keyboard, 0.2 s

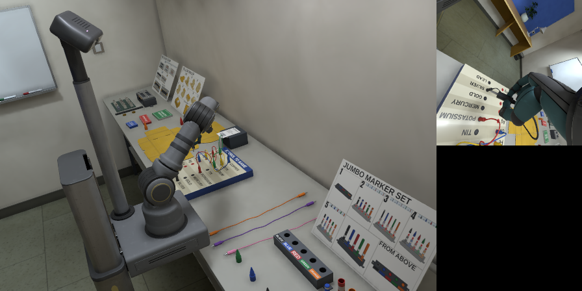R -218 746 1515, 2 97 24, -100 1 6, 2, tips 15 28 90, 16 47 92, 6 38 53. Base. Camera 981, -6 45 89, 99 14 0

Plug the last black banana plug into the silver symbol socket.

> a12 r5 w51 i9 e5 l1 x2
